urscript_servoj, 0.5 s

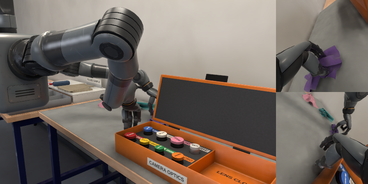R joints 65 100 -105 142 21 -29 66, 426 -208 45, 0 0 -100, 87 50 0, 49, tips 17 14 124, 27 79 125, 6 79 125, -13 40 67. L joints 74 9 -67 50 79 -46 -10, 675 -149 42, 1 -2 -100, -49 87 -2, 53, tips 17 -12 124, 27 -82 125, 6 -82 125, -13 -40 66. Torso joints 660. Camera -159 -885 397, 67 71 -21, 73 -68 0
servoj([1.1384, 1.7452, -1.8312, 2.4856, 0.3708, -0.5012, 1.1506]) # right
rq_move(126) # right
set_thumb([0.017, 0.014, 0.124]) # right
set_index([0.027, 0.079, 0.125]) # right
set_middle([0.006, 0.079, 0.125]) # right
set_ring([-0.013, 0.040, 0.067]) # right
servoj([1.2976, 0.1517, -1.1766, 0.8690, 1.3723, -0.8113, -0.1822]) # left
rq_move(114) # left
set_thumb([0.017, -0.012, 0.124]) # left
set_index([0.027, -0.082, 0.125]) # left
set_middle([0.006, -0.082, 0.125]) # left
set_ring([-0.013, -0.040, 0.066]) # left
set_torso([0.660])

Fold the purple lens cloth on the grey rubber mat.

set_thumb([0.016, 0.013, 0.123]) # right
set_index([0.027, 0.080, 0.125]) # right
servoj([1.3007, 0.1439, -1.1779, 0.8590, 1.3632, -0.8040, -0.1619]) # left
rq_move(69) # left
set_thumb([0.017, -0.003, 0.124]) # left
set_index([0.028, -0.090, 0.125]) # left
set_middle([0.006, -0.090, 0.124]) # left
set_ring([-0.013, -0.040, 0.067]) # left
